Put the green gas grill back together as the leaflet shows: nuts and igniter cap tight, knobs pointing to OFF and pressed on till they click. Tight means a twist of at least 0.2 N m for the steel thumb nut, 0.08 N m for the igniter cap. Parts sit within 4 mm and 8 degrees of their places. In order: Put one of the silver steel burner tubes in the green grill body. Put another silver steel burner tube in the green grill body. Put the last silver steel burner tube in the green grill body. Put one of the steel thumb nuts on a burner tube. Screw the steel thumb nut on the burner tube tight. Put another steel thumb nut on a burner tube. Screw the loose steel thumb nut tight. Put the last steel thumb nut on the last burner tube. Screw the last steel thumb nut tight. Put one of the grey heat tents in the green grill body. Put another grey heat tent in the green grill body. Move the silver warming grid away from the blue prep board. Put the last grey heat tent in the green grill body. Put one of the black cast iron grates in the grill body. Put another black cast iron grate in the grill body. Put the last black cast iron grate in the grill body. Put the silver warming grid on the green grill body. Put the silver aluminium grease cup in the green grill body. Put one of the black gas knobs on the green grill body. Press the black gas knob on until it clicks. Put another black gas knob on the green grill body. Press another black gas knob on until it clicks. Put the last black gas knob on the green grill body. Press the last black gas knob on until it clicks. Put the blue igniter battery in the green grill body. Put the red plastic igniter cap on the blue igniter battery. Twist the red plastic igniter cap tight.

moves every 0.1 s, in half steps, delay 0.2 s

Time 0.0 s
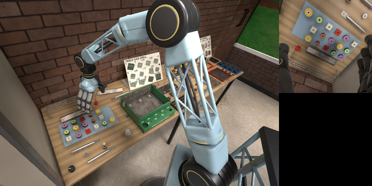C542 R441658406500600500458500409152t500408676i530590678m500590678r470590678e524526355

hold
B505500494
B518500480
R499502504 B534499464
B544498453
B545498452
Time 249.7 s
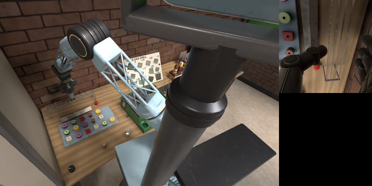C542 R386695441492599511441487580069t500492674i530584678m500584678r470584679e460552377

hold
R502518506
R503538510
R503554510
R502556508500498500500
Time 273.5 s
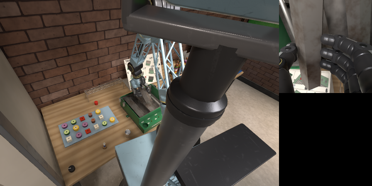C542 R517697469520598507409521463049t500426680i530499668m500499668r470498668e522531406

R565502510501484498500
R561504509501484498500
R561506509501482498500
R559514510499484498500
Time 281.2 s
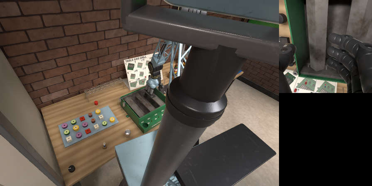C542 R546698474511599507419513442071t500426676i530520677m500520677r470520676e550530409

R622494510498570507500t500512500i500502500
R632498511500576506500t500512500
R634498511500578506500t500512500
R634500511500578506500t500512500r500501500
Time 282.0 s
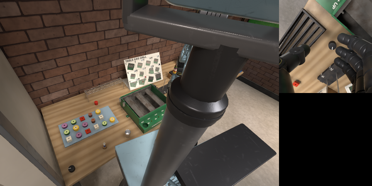C542 R595693478504600498407504536053t500456676i530533678m500532678r470533678e573533409

R604532507505560503500t500502500i500501500m500501500r500500501
R576548503502544501500t500503500i500501500m500501500r500500501
R540552503502524499500t500502501i500503501m500503501r500503501
R513544502i500501500
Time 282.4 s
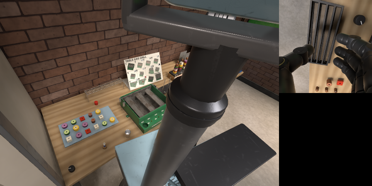C542 R621696479499600500438500578043t500463675i530530678m500530678r470530678e585540412

R499526498t500501500m500501500
hold
hold
hold
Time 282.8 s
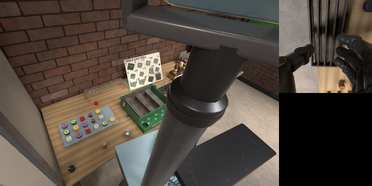C542 R627705480499600500447500585045t500465676i530532678m500533678r470533679e589546416

hold
R500518500
R501538502e504524520
R501552502e508534527
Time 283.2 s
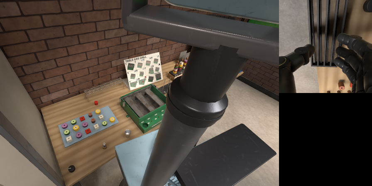C542 R627705480500600500446499584045t500465676i530532678m500533678r470533679e589546416

R501554502e511534524
R500548500e513532521
R501540502e511528516
R501530502e508520512
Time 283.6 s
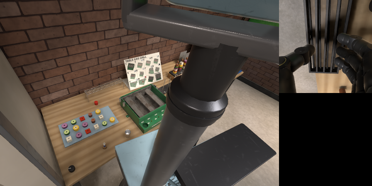C542 R627715480499600500446500584045t500465676i530532678m500533678r470533679e591552421

R500520500e504514507
R499510498e503506503
Re502502501
hold
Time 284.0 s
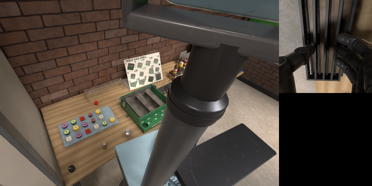C542 R627722480500600500446500584045t500465676i530532678m500533678r470533679e593557424

hold
hold
R498502501
R498504501
R500506500
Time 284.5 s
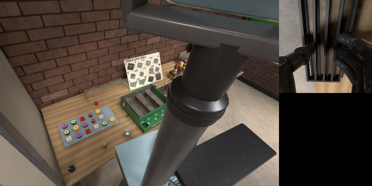C542 R627722480500600500446499584045t500465676i530532678m500533678r470533679e593557424

R500506500
R500506500
R500500500r500500499
hold
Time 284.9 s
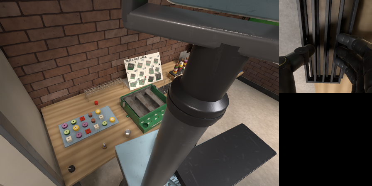C542 R627723480500600501446499584045t500465676i530532678m500533678r470533679e593558425

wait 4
Rt500502500i500499500m500498500r500499500
Rt500505500i500495500m500495500r500495500
Rt500509500i500492500m500491500r500492500
Rt500506500i500494500m500500501r500494500
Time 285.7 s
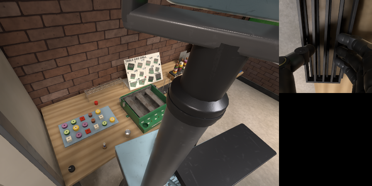C542 R627723480500600500446499584044t500465676i530532678m500532678r470533678e593558425

Rt500509498i500496499m500495499r500496499
Rt500516495i500491498m500491498r500492498
Rt500521492i500488497m500488497r500489497
hold
hold
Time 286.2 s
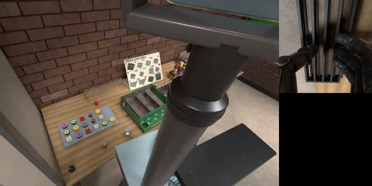C542 R627723480499600501446499584032t500472675i530528678m500528678r470528678e593558424

R499492498
R499478498
R500460500m500488496
R500446500
R500430500
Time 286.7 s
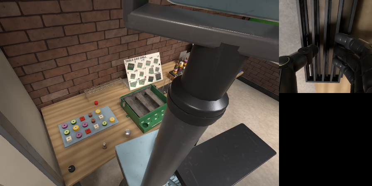C542 R627721480499600500446499584032t500472675i530528678m500528678r470528678e593557424

R496420499500502500500
R484414496500506500500
R468418491500512500500
R448434486500518500500
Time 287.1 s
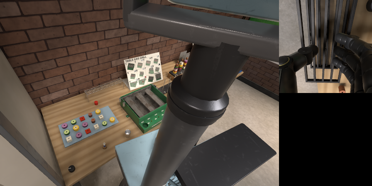C542 R626708480500600501447499585032t500472675i530528678m500528678r470528678e589548418

R432452480498524501500
R422470477498528501500
R416484477500530500500
R414492475500530500500
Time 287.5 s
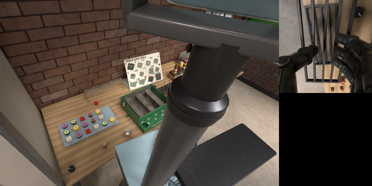C542 R616694477500600501458499591032t500472675i530528678m500528678r470528678e579537411

R414494475498530501500
R415494475498530501500
R416494477498530501500
R414494475498530501500
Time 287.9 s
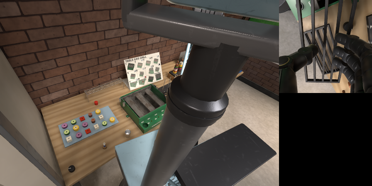C542 R598693472500600501480499598032t500472675i530528678m500528678r470528678e566531409

R414496475498530501500
R414494475500530500500
R415494475500530500500
R414494475500530500500
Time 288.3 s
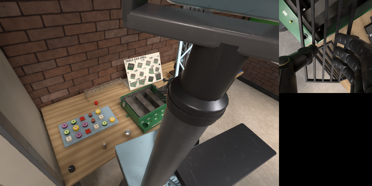C542 R579692467500600500504500600032t500472675i530528678m500528678r470528678e553527406

R414494475500528500500e436490479
R414494475498528501500e434492480
R414494475499530502500e437494479
R415496475500530500500e441494476
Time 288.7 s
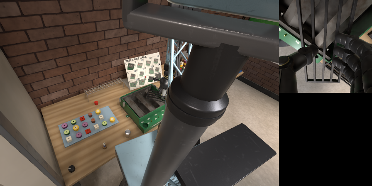C542 R561692462500600501526499596032t500472675i530528678m500528678r470528678e540525402

R415496475500530500500e440494474
R415494475500530500500e442498473
R416494477500530500500
R415494475500530500500
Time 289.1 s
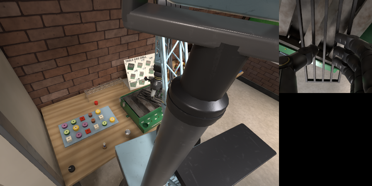C542 R542691456500600501548499588032t500472675i530528678m500528678r470528678e526523398

R415496475500530500500
R416500477500528500500
R423504479501526502500
R436512481499522502500
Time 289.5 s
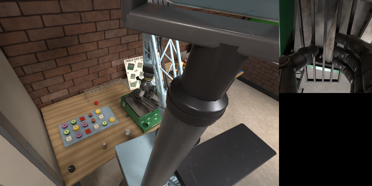C542 R524691451500600501567499574032t500472675i530528678m500528678r470528678e513523391

R452520485498516501500
R473526493500508500500
R489524497
R499512498
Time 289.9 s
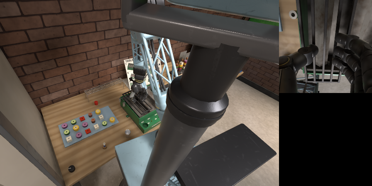C542 R510694447500600500579500562032t500472675i530528678m500528678r470528678e503525388

hold
hold
R500496500500502500500
R502500499
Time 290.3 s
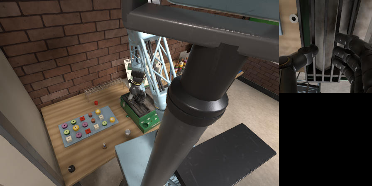C542 R508698447500600501579499561032t500472675i530528678m500528678r470528678e502527391

R503504497500498500500
R503506497
R501504498
R499502498
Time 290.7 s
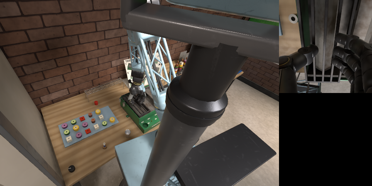C542 R508699446500600501580499561032t500472675i530528678m500528678r470528678e502528391

R500500500
R500500500
R500500500
R502502499
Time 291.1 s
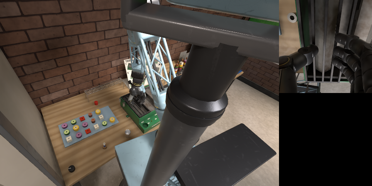C542 R509700446500600500579499561032t500472675i530528678m500528678r470528678e502529393

R502506499
R500508500
R500508500
R500506500
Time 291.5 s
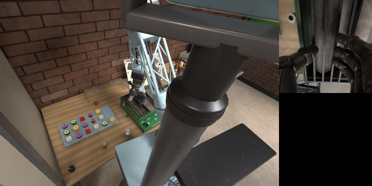C542 R509702446500600500579499561032t500472675i530528678m500528678r470528678e502529394

R500496500
hold
hold
hold
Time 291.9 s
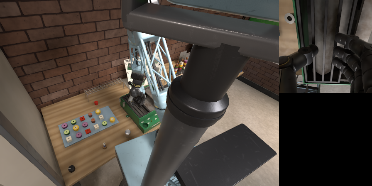C542 R509703446500600501579499561032t500472675i530527678m500527678r470528678e502530395

hold
hold
R499496498
R499496496
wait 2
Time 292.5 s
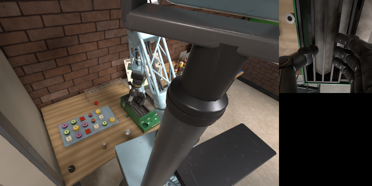C542 R508703446500600501579499561032t500472675i530527678m500528678r470528678e502530395

R500496500499500498500
hold
R500498500500500500500
R500498500
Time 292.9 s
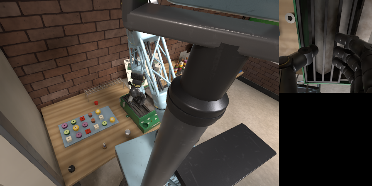C542 R508703446501600500579499561032t500472675i530528678m500528678r470528678e501530394

hold
R500500500t500520492i500489496
Rt500514495i500493498m500492498r500493498
Rt500502498i500500499m500500499r500500499
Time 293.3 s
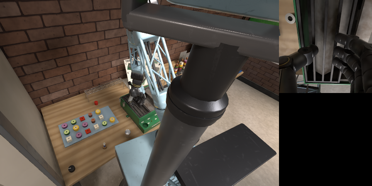C542 R508703446501600501579499561032t500472675i530528678m500528678r470528678e501530394

Rt500494500i500505500m500505500r500505500
Rt500492500i500506500m500506500r500506500
Rt500492501
Rt500496501i500502500m500502500r500502500
hold
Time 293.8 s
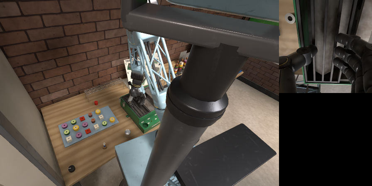C542 R508703446501600501579499561039t500469675i530531678m500531678r470531678e501530394

R502496499
R513478502500496500500
R529460508500490500500
R564462519500478500500
